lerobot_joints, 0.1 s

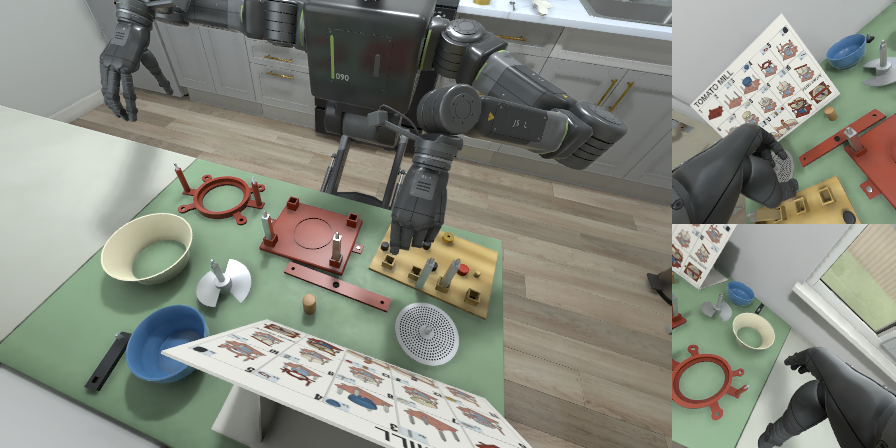R joints 117 89 -82 125 83 -82 37, 413 -374 231, 0 0 -100, 100 -1 0, 96, tips 15 -12 123, 21 106 124, 4 106 125, -13 107 122, -28 104 102. L joints 85 53 -67 118 55 -85 59, 519 204 141, 2 1 -100, -100 2 -2, 18, tips 15 -24 124, 15 -70 125, 7 -44 74, -10 -40 66, -21 -39 60. Torso joints 191. Base. Camera 866 191 562, -62 -19 -76, -32 95 3
{"right_j1.pos": 117.1, "right_j2.pos": 88.7, "right_j3.pos": -82.3, "right_j4.pos": 125.0, "right_j5.pos": 83.1, "right_j6.pos": -81.6, "right_j7.pos": 37.0, "right_grip.pos": 100, "right_thumb_x.pos": 15.0, "right_thumb_y.pos": -12.1, "right_thumb_z.pos": 123.1, "right_index_x.pos": 21.1, "right_index_y.pos": 105.7, "right_index_z.pos": 124.2, "right_middle_x.pos": 4.0, "right_middle_y.pos": 106.3, "right_middle_z.pos": 125.3, "right_ring_x.pos": -12.5, "right_ring_y.pos": 106.7, "right_ring_z.pos": 121.6, "right_little_x.pos": -28.2, "right_little_y.pos": 104.4, "right_little_z.pos": 102.2, "left_j1.pos": 85.1, "left_j2.pos": 53.1, "left_j3.pos": -67.2, "left_j4.pos": 118.2, "left_j5.pos": 55.1, "left_j6.pos": -85.2, "left_j7.pos": 58.9, "left_grip.pos": 19, "left_thumb_x.pos": 15.1, "left_thumb_y.pos": -23.9, "left_thumb_z.pos": 124.3, "left_index_x.pos": 15.0, "left_index_y.pos": -70.1, "left_index_z.pos": 125.0, "left_middle_x.pos": 6.6, "left_middle_y.pos": -43.8, "left_middle_z.pos": 73.8, "left_ring_x.pos": -9.8, "left_ring_y.pos": -40.0, "left_ring_z.pos": 66.0, "left_little_x.pos": -21.5, "left_little_y.pos": -39.2, "left_little_z.pos": 59.6, "t1.pos": 190.8, "forward.pos": 0.0, "left.pos": 0.0, "turn_left.pos": 0.0}

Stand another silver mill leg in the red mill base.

{"right_j1.pos": 117.0, "right_j2.pos": 88.7, "right_j3.pos": -82.4, "right_j4.pos": 125.1, "right_j5.pos": 83.0, "right_j6.pos": -81.5, "right_j7.pos": 37.1, "right_grip.pos": 100, "right_thumb_x.pos": 14.9, "right_thumb_y.pos": -12.0, "right_thumb_z.pos": 123.1, "right_index_x.pos": 21.1, "right_index_y.pos": 105.6, "right_index_z.pos": 124.3, "right_middle_x.pos": 3.9, "right_middle_y.pos": 106.3, "right_middle_z.pos": 125.3, "right_ring_x.pos": -12.6, "right_ring_y.pos": 106.7, "right_ring_z.pos": 121.6, "right_little_x.pos": -28.2, "right_little_y.pos": 104.3, "right_little_z.pos": 102.2, "left_j1.pos": 83.9, "left_j2.pos": 61.4, "left_j3.pos": -65.5, "left_j4.pos": 117.2, "left_j5.pos": 60.3, "left_j6.pos": -79.4, "left_j7.pos": 49.9, "left_grip.pos": 19, "left_thumb_x.pos": 15.1, "left_thumb_y.pos": -24.0, "left_thumb_z.pos": 124.3, "left_index_x.pos": 14.7, "left_index_y.pos": -70.4, "left_index_z.pos": 124.9, "left_middle_x.pos": 6.6, "left_middle_y.pos": -43.9, "left_middle_z.pos": 74.0, "left_ring_x.pos": -9.8, "left_ring_y.pos": -40.1, "left_ring_z.pos": 65.9, "left_little_x.pos": -21.3, "left_little_y.pos": -39.2, "left_little_z.pos": 59.7, "t1.pos": 191.6, "forward.pos": -0.2, "left.pos": 0.1, "turn_left.pos": 0.0}
